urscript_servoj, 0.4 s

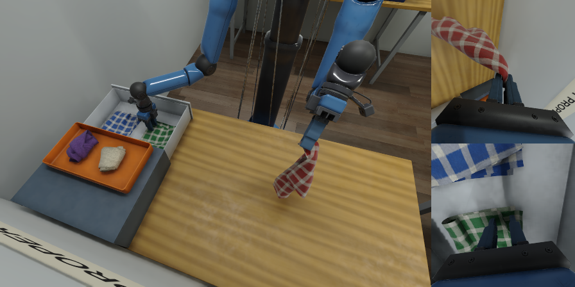R joints 42 12 83 3 -92 -134, 420 -505 35, 8 1 -100, -100 -3 -8, 28. L joints -3 21 136 9 -110 -84, 561 159 419, 72 -18 -67, 68 1 73, 10. Torso joints 748. Base. Camera 909 60 885, -49 -22 -84, -35 94 -4
servoj([0.7354, 0.2162, 1.4444, 0.0587, -1.6033, -2.3326]) # right
rq_move(178) # right
servoj([-0.0535, 0.3745, 2.3812, 0.1492, -1.9250, -1.4685]) # left
rq_move(227) # left
set_torso([0.748])
set_base([0.000, 0.000, 0.0000])

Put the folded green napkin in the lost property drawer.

servoj([0.7350, 0.2171, 1.4410, 0.0586, -1.6008, -2.3325]) # right
rq_move(210) # right
rq_move(234) # left
set_base([0.000, 0.000, -0.0002])
